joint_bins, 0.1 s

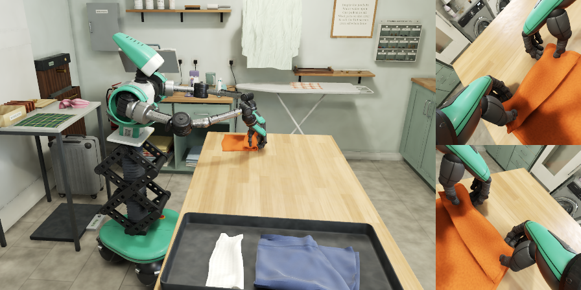R joints 81 14 -54 49 59 -73 8, 689 -81 170, -20 4 -98, 92 36 -17, 28, tips 15 24 125, 21 68 125, 4 67 125, -13 67 122, -28 69 109. L joints 92 19 -80 52 80 -64 14, 683 79 170, -20 -4 -98, -92 36 17, 28, tips 16 -24 125, 21 -69 125, 4 -67 125, -12 -65 122, -28 -69 109. Torso joints 219. Base. Camera 717 -1901 879, -12 92 -37, 99 12 0

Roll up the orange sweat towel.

124 133 128 139 126 131 132 51 128 129 128 128 127 128 128 127 128 128 127 128 128 127 128 127 133 127 139 123 133 134 24 128 127 129 128 130 128 128 129 128 128 130 127 128 129 128 128 128 128 128
